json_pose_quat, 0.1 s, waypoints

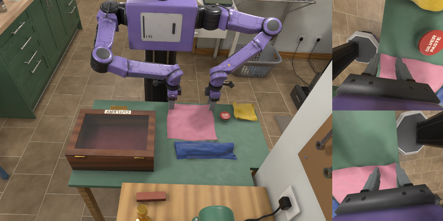R 310 66 24, 0 -1 -100, -100 -2 0, 44. L 305 284 21, 2 0 -100, 100 1 2, 46. Base. Camera 1200 9 931, -68 2 -73, -1 100 4
{"right": {"position": [0.310, 0.066, 0.024], "rotation": [0.004, 0.712, -0.702, 0.001], "gripper": 0.044}, "left": {"position": [0.305, 0.284, 0.021], "rotation": [0.006, 0.703, 0.711, 0.005], "gripper": 0.046}, "base": [0.000, 0.000, 0.000]}

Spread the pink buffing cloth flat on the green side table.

{"right": {"position": [0.310, 0.066, 0.035], "rotation": [0.005, 0.710, -0.704, -0.004]}, "left": {"position": [0.301, 0.280, 0.027], "rotation": [0.000, 0.703, 0.711, 0.001]}}
